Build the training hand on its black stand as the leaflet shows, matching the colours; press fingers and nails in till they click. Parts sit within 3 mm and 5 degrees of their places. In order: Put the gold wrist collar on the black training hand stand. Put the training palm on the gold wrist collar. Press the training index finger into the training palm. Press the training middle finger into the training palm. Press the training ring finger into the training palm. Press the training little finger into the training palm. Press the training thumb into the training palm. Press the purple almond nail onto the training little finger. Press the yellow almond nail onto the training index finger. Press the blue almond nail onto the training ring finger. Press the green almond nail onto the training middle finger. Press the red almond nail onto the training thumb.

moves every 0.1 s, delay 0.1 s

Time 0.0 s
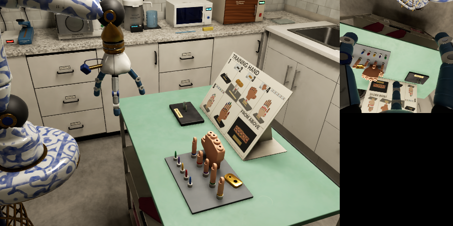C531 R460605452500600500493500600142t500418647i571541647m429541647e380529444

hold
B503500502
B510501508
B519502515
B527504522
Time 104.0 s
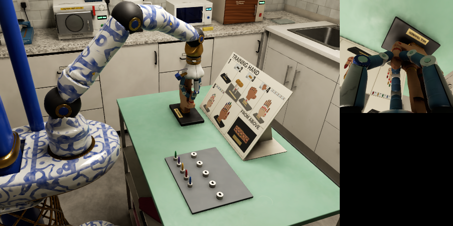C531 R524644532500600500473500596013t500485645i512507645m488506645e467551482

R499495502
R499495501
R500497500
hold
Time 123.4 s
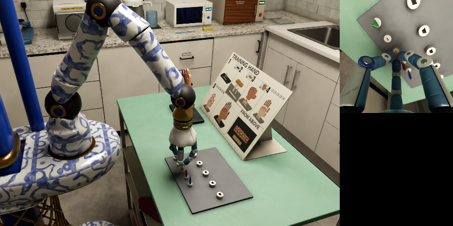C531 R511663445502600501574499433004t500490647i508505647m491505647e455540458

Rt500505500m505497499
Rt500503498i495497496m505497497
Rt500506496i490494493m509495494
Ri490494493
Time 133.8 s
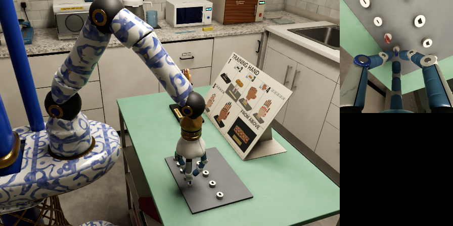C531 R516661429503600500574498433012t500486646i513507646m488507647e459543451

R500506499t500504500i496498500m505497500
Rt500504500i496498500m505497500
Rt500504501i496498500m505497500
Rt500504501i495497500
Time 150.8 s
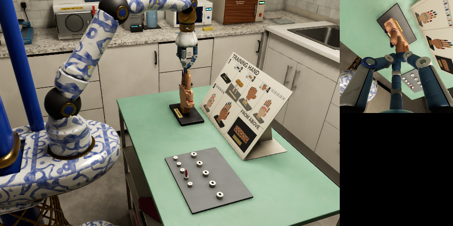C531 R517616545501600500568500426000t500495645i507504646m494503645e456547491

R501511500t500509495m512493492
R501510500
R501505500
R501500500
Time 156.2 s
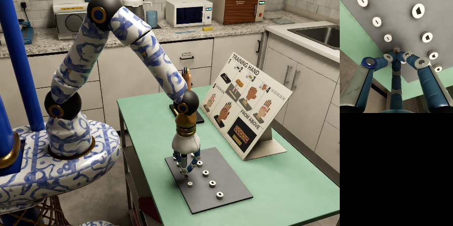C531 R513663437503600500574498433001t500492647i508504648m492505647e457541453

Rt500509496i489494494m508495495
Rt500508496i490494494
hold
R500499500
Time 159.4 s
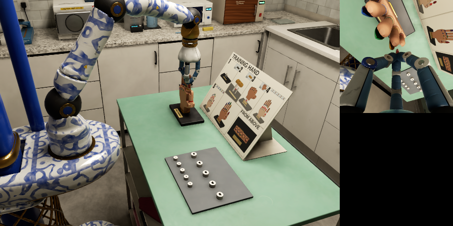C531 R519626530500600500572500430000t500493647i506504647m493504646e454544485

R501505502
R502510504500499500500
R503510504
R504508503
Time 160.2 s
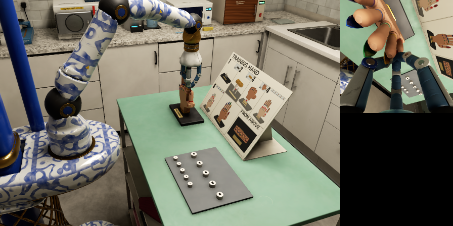C531 R521632532500600500572500431000t500493647i506504647m493504646e457546487

R500503499
R500502499
R501502499
R501503500
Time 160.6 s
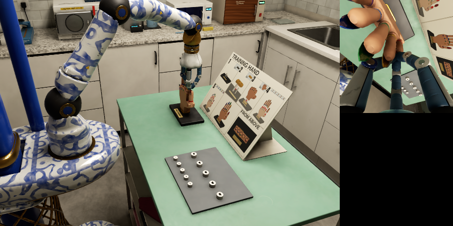C531 R521633532500600500572500431000t500493647i507504647m493504646e457546487

hold
hold
hold
R501503499t500509495i487491491m511495493
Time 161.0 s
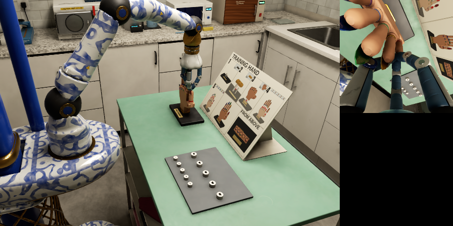C531 R522634532500600500572500431000t500493647i507504647m493504646e458546487

R501506498t500510495i485490490m512494493
R501507498t500510494m512494492
R500507498
R500508499
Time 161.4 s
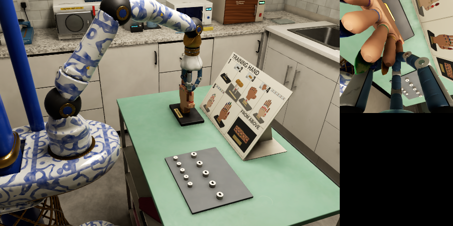C531 R522635531500600500572500431000t500494646i507504647m494504645e458547487

R500510500500500501500t500510495m512495493
hold
Rt500511495i485492491m512493493
R500504501
R500499501
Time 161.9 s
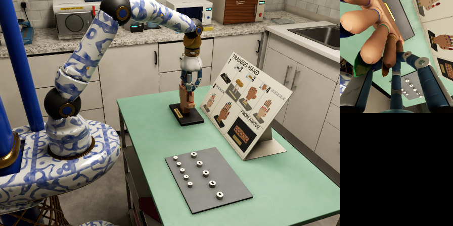C531 R522635531500600500572500431000t500494646i506504647m494503645e458547487

R500495502
R500493502
hold
R500497500i484491489
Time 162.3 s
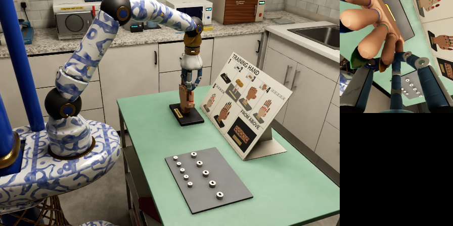C531 R522634532500600500572500431000t500494647i507504647m494503645e458547487

hold
hold
R500498499
R500496499
R500493499
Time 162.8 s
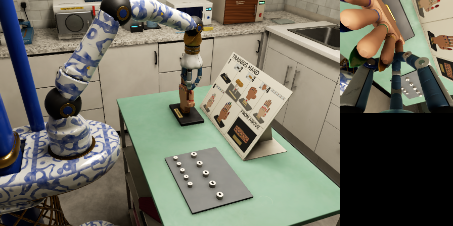C531 R522634532500600500572500431000t500494647i507504647m494503645e458547487

R500489499
R500486499
R500484499
R500482500
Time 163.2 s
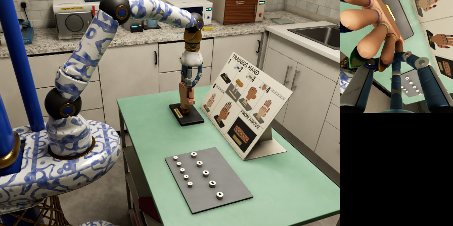C531 R522629532500600500572500431000t500494647i507504647m494503645e457546486

R500485500
hold
hold
Rm512495493
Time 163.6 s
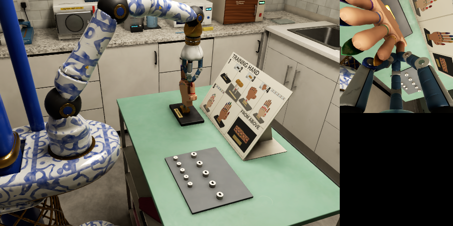C531 R522625532500600500572500431000t500494646i507504647m494503645e456545486

hold
R499500500501500500500
hold
R498501499502501500500
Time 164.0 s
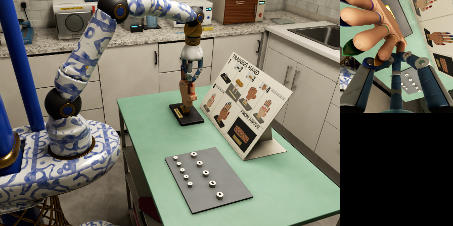C531 R522625532500600501572501431000t500495646i507504647m494503645e456545486

R498502497504502500500
R498503496505502500500
R499502495504501500500
R499502496504501501500
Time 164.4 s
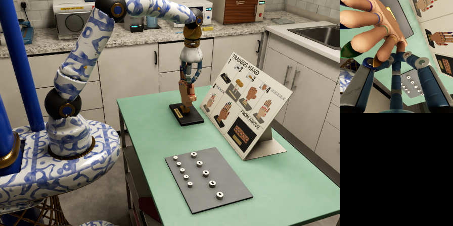C531 R521626530500600506571505429000t500495646i507504647m494503645e455543483

R499503496504501501500
R499502496504501500500
hold
hold
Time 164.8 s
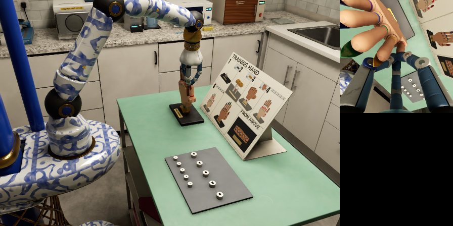C531 R521627529499599511570508429000t500495646i507504647m494503645e454542481

hold
R499499502500501501500
R499500503
R499500504500501501500t501508495i483491488m512496493
R500500504500502502500
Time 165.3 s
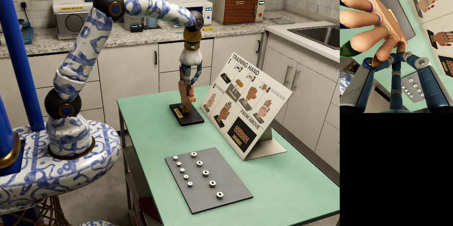C531 R520627530499599511569509428000t500495646i507504647m494503645e455543482

R500500504500502502500
R500500504500502502500
R500500503t501508496
R500500502500501501500t501508496
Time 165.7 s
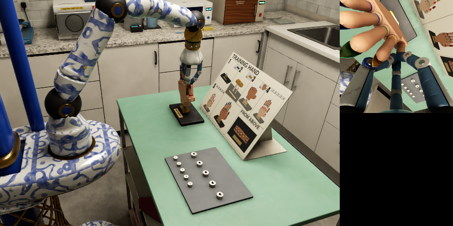C531 R520627532496599511567510426000t500495646i507504647m494503645e456544483

R500501501500501501500t501508496
R500500501t501508495
hold
R500498499500500500500
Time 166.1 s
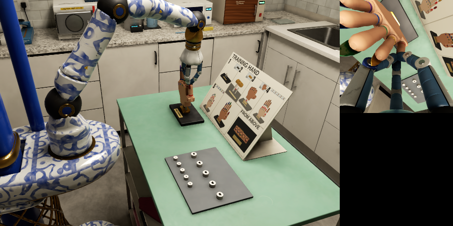C531 R520627532495599511566511426000t500495646i507504647m495503645e457545483

Rt501508496i482490488
hold
R501499499500501501500
R502500498501502502500
R502502497502502502500
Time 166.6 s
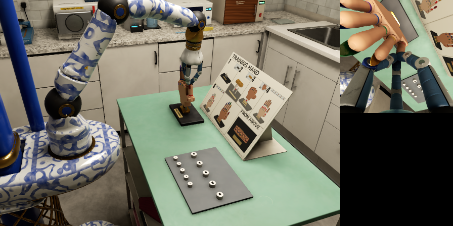C531 R521627532494599511565512425000t500495646i507504647m495503645e457545483

R502503497502501502500
R502504498501501502500t501507496i481491487
R502504499
hold
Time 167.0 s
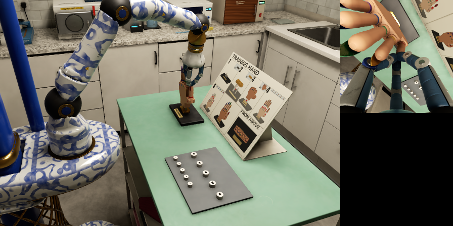C531 R522630531491599513563515424000t500495646i507504647m495503645e459546483

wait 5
Rt501507496m512497493
Rt501507496
Rt501507496
Rt501507496
R499499499t501507496
R500502499t501506496
R500505499500500501500t501506497
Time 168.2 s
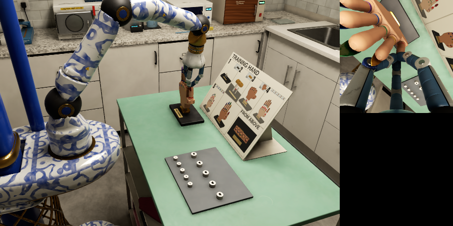C531 R521630531491599513563515424000t500495646i507504647m495503645e459546483

R501508499t501506497
R501508499t501506497
R500506499501500500500t501507497i480491487
R499504499t501507497m511497494
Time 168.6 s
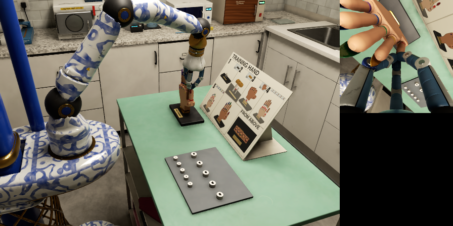C531 R522633531490599513563516424000t500495646i507504647m495503645e461547483

R500501499t502507497
Rt502506497i481491487
Rt502506496
Rt502506496
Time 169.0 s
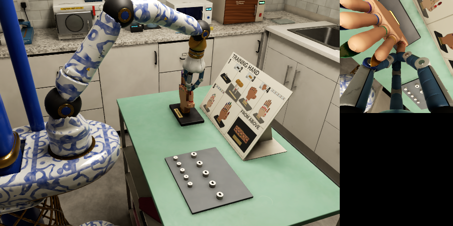C531 R522634531490599513563516424000t500495646i507504647m494503645e461547483

R500500500t501505497i485493490m509498495
Rt500502499i495498497m503499498
Rt500500501i501500500m499500500
Rt500499500i501501500m499501500
Rt500498500i501501500m498501500
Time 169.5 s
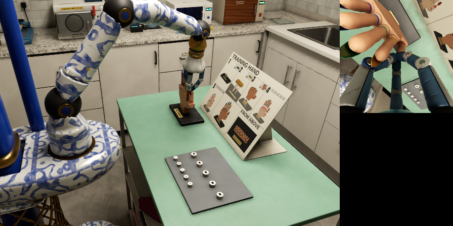C531 R522634531491599513563516424000t500494647i509505648m493504646e461547483

Rt500497500i501501499m498501500
Rt500493500i504503499m495503500
Rt500489500i508505499m490506501
Rt500487500i510506500m488507501
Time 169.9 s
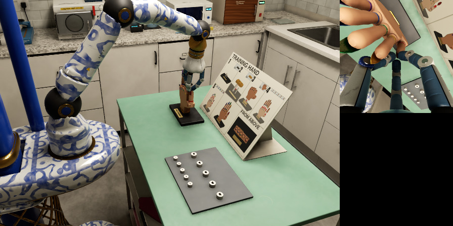C531 R522634531490599514563516424012t500486647i513508647m488507646e461547483

Rm492504501
Ri504502500
hold
Rm499501500
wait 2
R499500499
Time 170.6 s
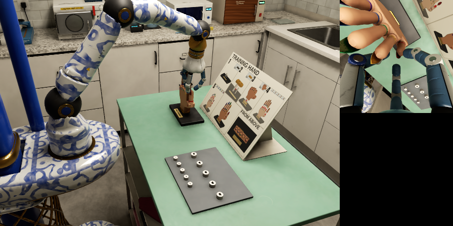C531 R522634531490599514563516424030t500477647i520511647m480512646e461547483

R499499499
R498494498
R497488496
R493481492
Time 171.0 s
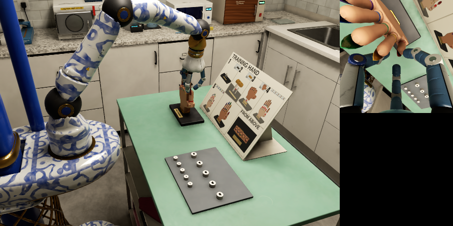C531 R521632530491599514563516424030t500477647i520511647m480512646e459546482

R487473488
R476465483
R466460479
R462461477
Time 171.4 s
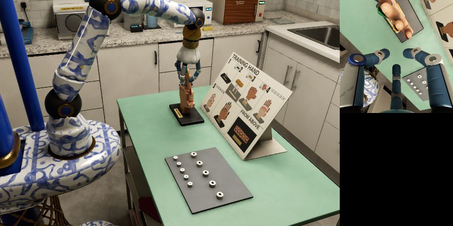C531 R512618524491599514563517424030t500477647i520511647m480512646e448538476

R464465478
R472472482
R480480487
R490489494
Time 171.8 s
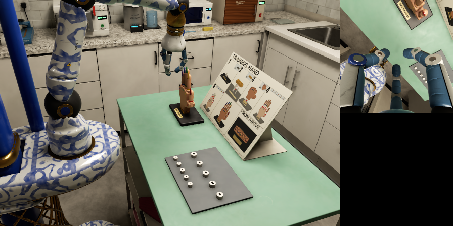C531 R499606516491599514563516424030t500477647i520511647m480512646e434532469

hold
hold
hold
hold
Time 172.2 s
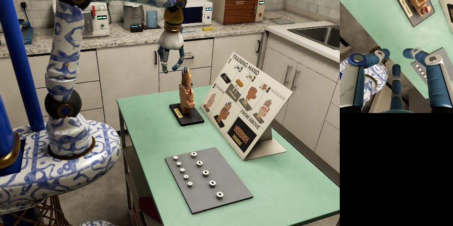C531 R499605516491599514563517424030t500477647i520511647m480512646e433532469

hold
hold
R500500499
hold
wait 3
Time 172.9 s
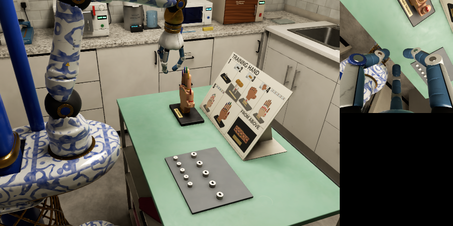C531 R499606516490599514563517424030t500477647i520511647m480512646e433532469

hold
hold
hold
hold
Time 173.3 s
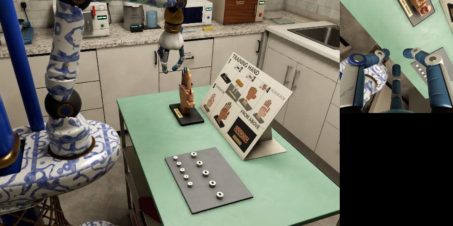C531 R499606516490599514563517424030t500477647i520511647m480512646e433532469

hold
hold
hold
hold
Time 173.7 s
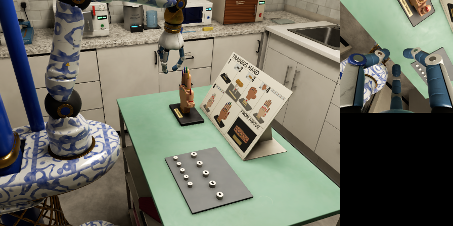C531 R499606516490599514563517424030t500477647i520511647m480512646e433532469

done
